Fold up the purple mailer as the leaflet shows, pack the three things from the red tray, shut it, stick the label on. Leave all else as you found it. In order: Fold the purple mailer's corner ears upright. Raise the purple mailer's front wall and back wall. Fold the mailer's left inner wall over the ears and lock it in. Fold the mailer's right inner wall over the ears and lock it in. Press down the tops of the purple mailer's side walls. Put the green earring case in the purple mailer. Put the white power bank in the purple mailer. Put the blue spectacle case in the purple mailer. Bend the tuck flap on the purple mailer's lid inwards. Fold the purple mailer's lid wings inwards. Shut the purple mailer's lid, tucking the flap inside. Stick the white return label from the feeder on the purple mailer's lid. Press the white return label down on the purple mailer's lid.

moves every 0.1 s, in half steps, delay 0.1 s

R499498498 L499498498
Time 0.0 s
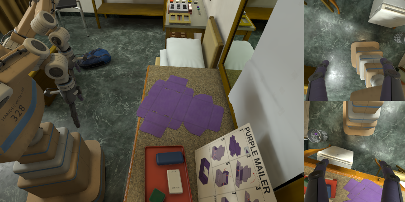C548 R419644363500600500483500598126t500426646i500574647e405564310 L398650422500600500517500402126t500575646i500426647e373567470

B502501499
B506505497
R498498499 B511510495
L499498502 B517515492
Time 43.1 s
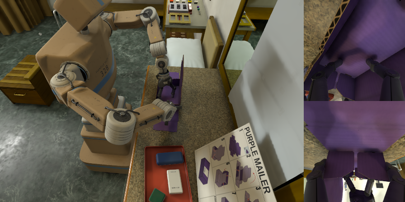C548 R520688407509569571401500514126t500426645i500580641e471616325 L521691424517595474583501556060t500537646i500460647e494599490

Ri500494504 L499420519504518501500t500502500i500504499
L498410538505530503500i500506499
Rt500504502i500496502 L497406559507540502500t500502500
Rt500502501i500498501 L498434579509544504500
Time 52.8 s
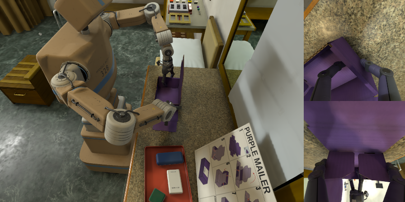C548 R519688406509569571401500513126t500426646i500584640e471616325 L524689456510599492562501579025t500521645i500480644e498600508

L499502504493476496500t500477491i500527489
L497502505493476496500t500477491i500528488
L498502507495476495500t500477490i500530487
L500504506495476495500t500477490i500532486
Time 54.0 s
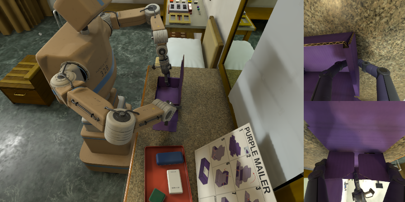C548 R519688406509570571401500513126t500426646i500584640e471616325 L525690458524596484518511598010t500512642i500486642e498605518

Lt500478489i500534482
Lt500479490i500529485
hold
hold
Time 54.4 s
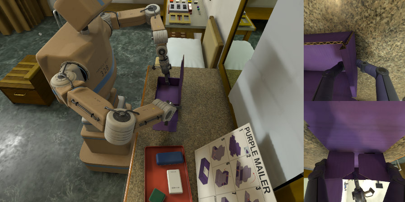C548 R519688406509570571401500513126t500426646i500584640e471616325 L525690458524596485517511598003t500509642i500490642e498605518

L500502500500498500500i500530483
L500500500504498501500t500484492i500524488
L499502498510496499500t500490496i500516494
L499506498514494498500t500493497i500511496
L498508499t500495498i500507498
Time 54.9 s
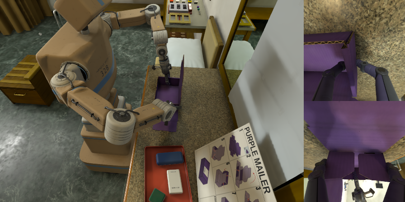C548 R519688406509570571401500513126t500426646i500584640e471616325 L525690458525596490516506599004t500510643i500490643e498604513

L498510501504498499500t500497499i500504499
Lt500498500i500502500
L498506501t500499500i500501500
L498502501t500496499i500503500
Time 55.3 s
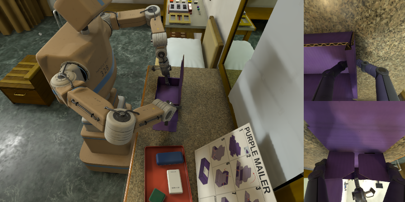C548 R519688406509569571401500513126t500426646i500584640e471616325 L525691458525597493515503599006t500511643i500489643e498605511

Lt500496499i500502500
Ri500496502 Lt500494498i500506498
Rt500501501i500499501 Lt500485493i500520491
Rt500499499i500501499 Lt500476486i500533480
Rt500498499i500502499 Lt500476486i500533479
Ri500501499 Lt500475485i500534479
Ri500501499
hold
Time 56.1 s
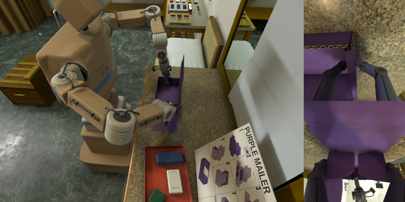C548 R519688406510570571401500514126t500423645i500586639e471616325 L525691458525597493515503599003t500509643i500490644e498605511

Ri500499501
R498496499i500496503
R494494485498500501500
R490492470496500499500
R488490462496500499500t500499499
R488490464496500501500t500494496i500501500e488482487
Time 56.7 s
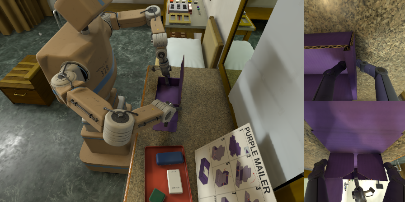C548 R518688402510571570401500514126t500424645i500582642e468614321 L525691458525597493515503599003t500509643i500490644e498605511

R492492477t500493496i500502499
R496494493t500494497
hold
hold
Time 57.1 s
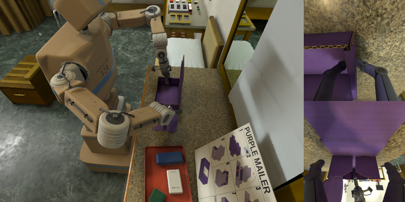C548 R517687398509572569401500514126t500416641i500583641e467612320 L525691458525597493514503599003t500509643i500490644e498605511

R507494486492500500500t500509505i500495503
R516488467484502502500t500514506i500489506
R518486460480502503500i500489505
R517486462480502503500t500507501i500490503
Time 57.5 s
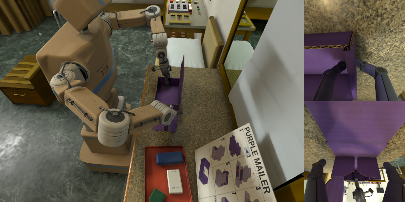C548 R520686393509576564401500515126t500426645i500577645e468608322 L525691458525597493514503599003t500509643i500490644e498605511

R517488464480502503500i500488501
R513490465481502505500t500502500i500487501
R510490468481500505500t500505500i500488500
R508492469480500503500t500510500i500488500
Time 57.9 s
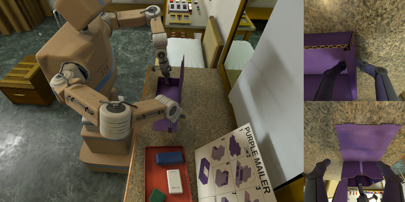C548 R523684386508584554401499516116t500431646i500564647e469604324 L525691458525597493514503599003t500509643i500490644e498605511

R504492470480502503500t500510500i500488500
R500494471478502504500t500509500i500488500
R499494473478502504500t500507500i500488500
R498496476476502504500t500507500i500489500
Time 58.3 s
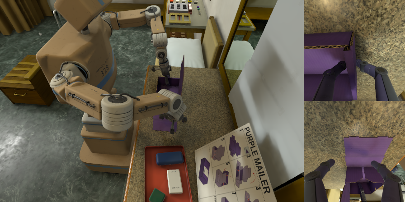C548 R524684378505591540401498517086t500444646i500547647e472598329 L525691458525597493515503599003t500509643i500490644e498605511

R496496476476502502500t500508500i500495500
R496498478476502502500t500509500i500496500
R496498478478504504500t500509500
R496496478476504504500t500509500
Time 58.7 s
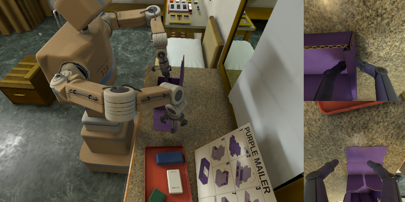C548 R524684372504597524402499519068t500454646i500540647e474594334 L525691458525597493514503599003t500509643i500490644e498605511

R497496480476502504500t500505500i500487499
R495496483476502504500t500503500i500499500
R495498483478502504500e517502533
R495496483478502502500
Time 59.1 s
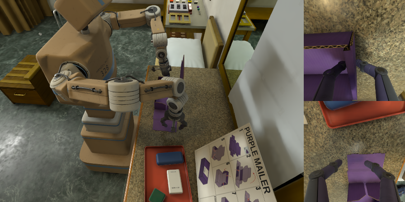C548 R523684367501600508402499521056t500461646i500534646e476592340 L525691458525597493515503599003t500509643i500490644e498605511

R495498491486502502500
hold
R496498501498500501500
hold
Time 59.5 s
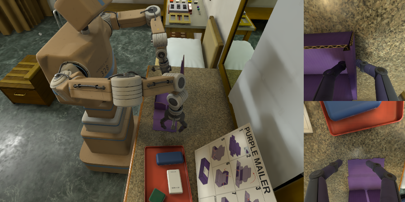C548 R523684365500600500403500522059t500461646i500537647e477592342 L525691458525597493515503599003t500509643i500490644e498605511

R498502501
R498526499 Lt500476486i500535477
R497548497
R496546499500498500500e513544501
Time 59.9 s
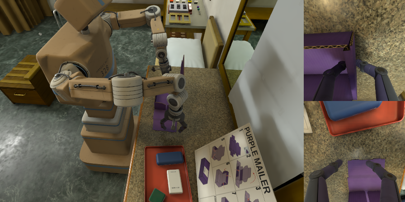C548 R523687365500600500402500522059t500461646i500537647e478595342 L525691458525597493515503599003t500509643i500490644e498605511

R497528505
R498512509
R499504511
R500504515
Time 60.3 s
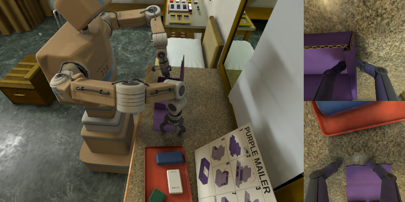C548 R523693365500600500402500521059t500461646i500537646e480599343 L525691458525597493514503599003t500509643i500490644e498605511

R500502515502500499500
R499496511512500497500i500501501
R498488509524500496500
R499480504530502496500
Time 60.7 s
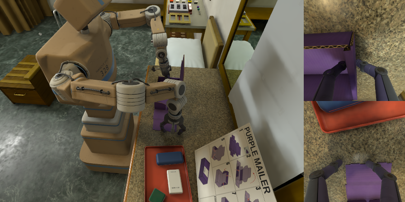C548 R523693367500600504402500521058t500462646i500537646e478599339 L526691458525597494514503599003t500509643i500490644e498605511

R499474504530502496500
R500480506520500497500i500502500
hold
hold
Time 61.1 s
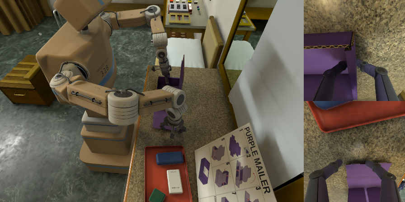C548 R523690366502598520402498521058t500462646i500537647e474600332 L526691459525597494514503599003t500510643i500491644e498605512

R498494509
R498492509504502499500i500502501
R498480509514502498500
R499468511526502495500i500503501
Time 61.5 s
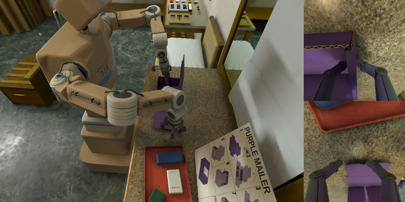C548 R523688367502597523402497521058t500462646i500537647e473600330 L526691459525597494514503599003t500510643i500491644e498605511

R500460515532502496500i500503500
R501460518532502496500i500503500
R502456524528502497500
R500456529524502498500
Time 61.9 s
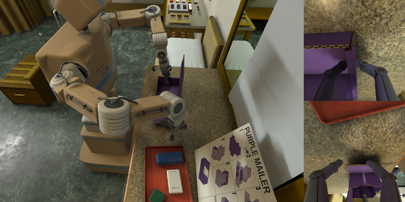C548 R524682369505591541402496521060t500462646i500538647e469601324 L526691459525597494514503599003t500510643i500491644e498605511

R501454535521506501500
R501458541518510504500
R502462547514516507500i500501500
R501468551511522511500
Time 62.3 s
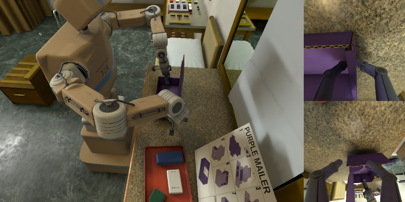C548 R524672377507584553404491527060t500462646i500539647e467601322 L526691458525597494514503599003t500509643i500490644e498605511

R499478550507530519500
R495488545502536522500
R494494541500540525500
R491496537501542527500i500500501
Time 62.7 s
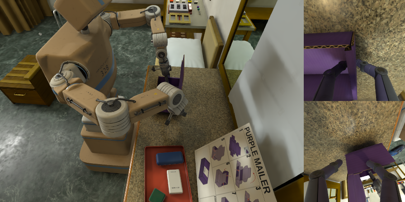C548 R524670386507584554416476549060t500462646i500539646e469602324 L526691458525597494514503599003t500509643i500490644e498605511

R491498536499544527500
R488498534497544528500
R486502533497544526500
R486506533497544526500
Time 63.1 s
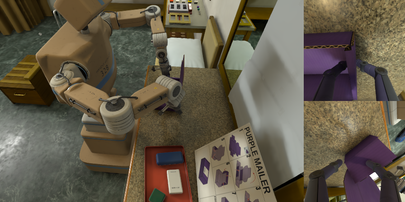C548 R522670393507586550441463572059t500462646i500538647e472603327 L526691458525597494514503599003t500509643i500490644e498605511

R486508533495544526500e519500524
R484508533495544526500i500500499
R483510536492544523500
R483512536489544522500
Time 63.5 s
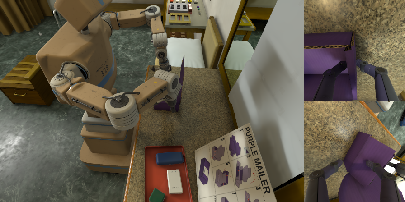C548 R520672400506589545474458587058t500462646i500536646e475604332 L526691458525597494514503599003t500509643i500490644e498605511

R485516537485544523500i500502500
R486520539483540521500i500504501
R489524538477532516500
R491528537474522511500i500506501e531484585
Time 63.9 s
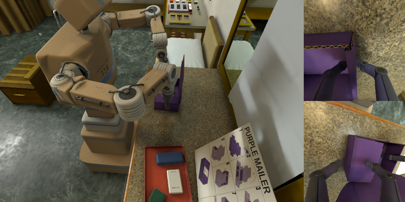C548 R517677407504595532505468595058t500462646i500536646e481604343 L526691458525597494514503599003t500509643i500490644e498605511

R493524527476494502500e521472577
R494518516478468496500i500503501
R494514508481454493500
R495512503481452493500
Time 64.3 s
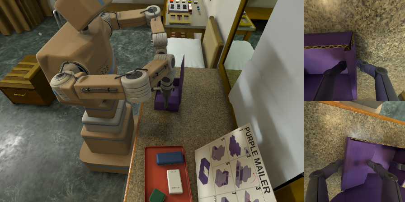C548 R516681410502598519494482598062t500462646i500541647e484599354 L526691458525597493514503599003t500509643i500490644e498605511

R496512499484452494500i500498500
R497512495484452496500
R496516493487450497500i500497500
R495518491489450497500i500496500
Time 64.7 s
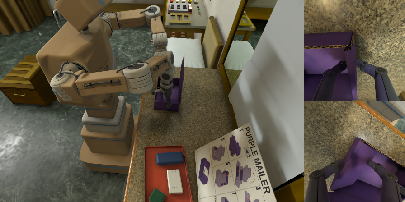C548 R516685410500600507456494589063t500462646i500541647e485597364 L526691458525597493514503599003t500509643i500490644e498605511

R497520488493450498500i500495500
R497520488497454497500t500502500i500497500
R497514490499468498500t500506499i500491499
Rt500506499i500493499
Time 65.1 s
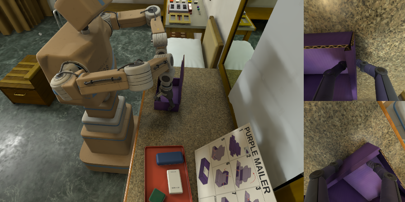C548 R516689408500600504430498572058t500463646i500538647e485598365 L525691458525597493514503599003t500509643i500490644e498605511

Rt500508499i500490498
hold
Rt500505500i500494500
Rt500503500i500498500
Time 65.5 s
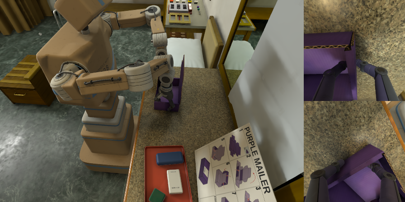C548 R516689407500600504430498571050t500466646i500534646e485598365 L525691458525597493514503599003t500509643i500490644e498605511

Ri500499500
Rt500502500i500501500
hold
Rt500501500
R496498499
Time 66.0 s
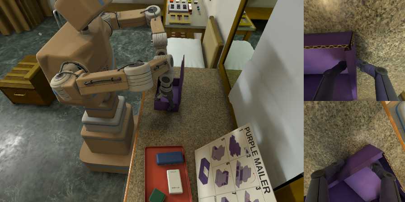C548 R516689407500600504430498571052t500466646i500535646e485598365 L525691458525597493514503599003t500509643i500490644e498605511

Ri500501501
R498498499499504498500t500509498i500490499
R499498498501514496500t500518495i500477494
R499500498500522494500t500518495i500476493
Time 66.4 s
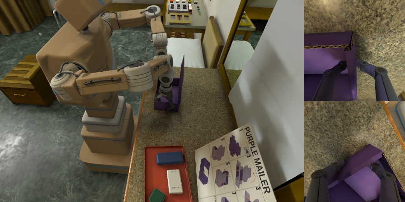C548 R516689407502600504433498574042t500470645i500529646e485598364 L525691458525597493515503599003t500509643i500490644e498605511

R500498500502524493500t500519495i500477493
R500498500502522493500t500519495i500478494e500502492
R498498499503522495500t500520494i500478493
R498498499502524493500t500520494i500477493
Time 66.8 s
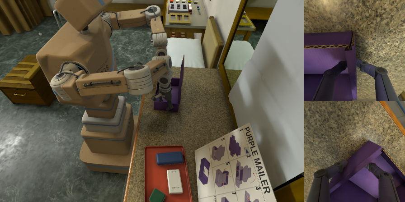C548 R517689407507600505447499585031t500476645i500523644e485599361 L525691458525597493515503599003t500509643i500490644e498605511

R498500499502524493500t500521493i500475492
R499500498504526493500t500521493i500474491 Li500534478
R499500498504524493500t500522492i500473490
R499500496502522493500t500522491i500472488
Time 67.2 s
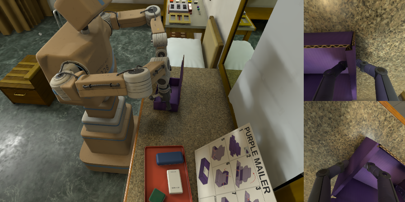C548 R517689407512599506462498593025t500479645i500521645e485600359 L525691458525597493515503599003t500509643i500490644e498605511

R497502497502522493500t500523490i500470487
R497502495505524495500t500523490i500469486
R498502492505522495500t500523489i500468485
R500504492505522495500t500523489i500467484
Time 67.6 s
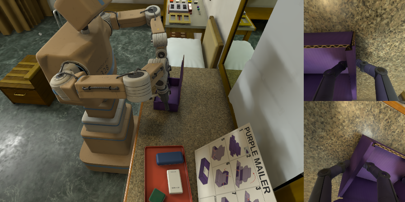C548 R517689406517598508480496598020t500483644i500520645e484601355 L525691458525597493515503599003t500509643i500490644e498605511

R500504492504526493500t500523489i500465483
R499504490504526493500e498502494
R499504490505526495500t500522489i500463481e498502494
R499506490505526495500i500462480
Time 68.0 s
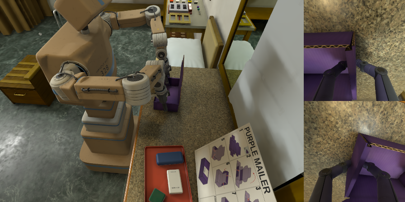C548 R517689405523597509497492600017t500486644i500520644e484602353 L525691458525597493515503599003t500509643i500490644e498605511

R502506491505524495500t500522488i500461479
R502506491505520497500t500522488i500460478
R502506493
R501506496i500465481
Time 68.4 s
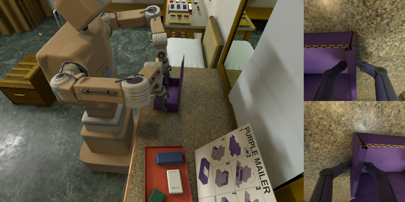C548 R518690404527596509509488599003t500491642i500510641e483603351 L525691458525597493515503599003t500509643i500490644e498605511

Rt500521489i500470484
hold
hold
hold
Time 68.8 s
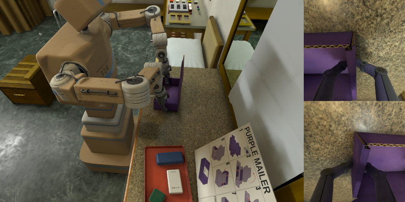C548 R518690404527596509510488599002t500491642i500511642e483603351 L525691458525597493515503599003t500509643i500490644e498605511

R500502500498500501500t500516492i500475488
R500500500494500500500t500510496i500483494
R501502502488502501500t500507497i500488496
R501504502486504502500t500505498i500492497
R501506502490504501500t500504499i500494499
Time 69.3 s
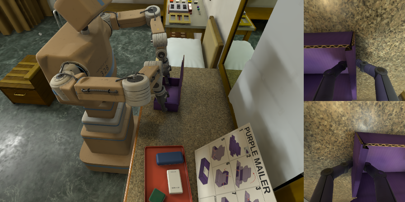C548 R518690404526596504511493599004t500490643i500511643e484602356 L525691458525597493515503599003t500509643i500490644e498605511

R500508500t500503499i500496499
R500508500498500501500t500502500i500498500
Rt500504500i500496500
Rt500503500
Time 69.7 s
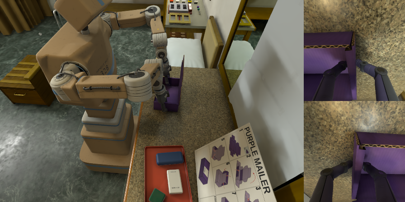C548 R518691404526597500512496599005t500489643i500512644e485603358 L525691458525597493515503599003t500509643i500490644e498605511

Rt500504499
Rt500503499i500496499 Lt500481490i500527485
R498496501t500501500i500499500 L498496501t500493497i500510496
R498494501t500499500i500501500 L498492501t500501500i500499500
R498494501t500497500i500503500 Lt500503500i500497500
Rt500495500i500505500 Lt500504500i500496500
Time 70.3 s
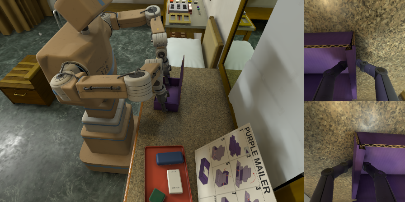C548 R518691404526597500512496599008t500488644i500513645e485602358 L525691458525597493515503599007t500511644i500488645e498604511

Rt500490501i500509500 Lt500510501i500491501
Ri500507501 Li500491501
Rt500494501i500505501 Lt500507501i500493501
R496490499499500502500t500490501i500510501 L496488501501500502500t500511501i500489501
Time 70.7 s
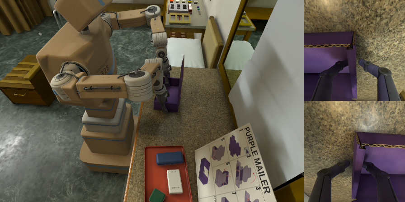C548 R518691404526597500512496599025t500479645i500521646e485602358 L525691458525597493515503599025t500521645i500480646e498604511

R491472498498502509500e497470511 L495472503504500507500e495474491
R491454496497504511500e492450517 L495454505505500511500e491454484
R492444494497504511500e488442516 L498442507505500511500e487444483
R493442489498502509500t500499500e485448506 L499440511505500509500e485442490
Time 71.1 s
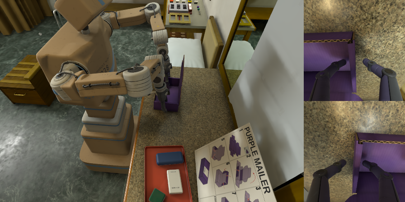C548 R517684404520598498514499599042t500470646i500529647e483593360 L525684459520598496514501599043t500530646i500471646e497596510

R496440485e484456494 L500440516e484448502
R496450478 L502452522
R493476473 L501476529
R493498475e494494485 L500496525
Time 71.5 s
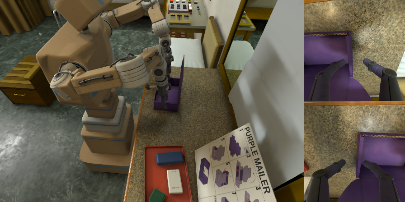C548 R516674400518598498514499599043t500470646i500530647e480586357 L525674463517598497515500599044t500530646i500470646e494588513

R496508485e498496499 L500508515
R497512497e500498508 L499516504
R498516501 L498518501
R498520499499500502500 L499520502502500499500
